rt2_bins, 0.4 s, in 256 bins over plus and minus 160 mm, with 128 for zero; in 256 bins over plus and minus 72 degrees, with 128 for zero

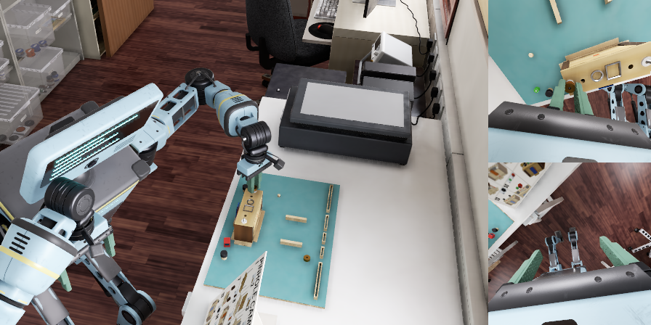R 340 -133 333, 0 0 -100, 0 -100 0, 110. L 325 491 112, 0 0 -100, -12 -99 0, 18. Base. Camera 1047 -508 1257, -46 61 -65, 79 62 1

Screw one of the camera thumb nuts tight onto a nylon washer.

0 128 128 128 128 128 128 0 128 128 128 128 128 125 255 128 128 128
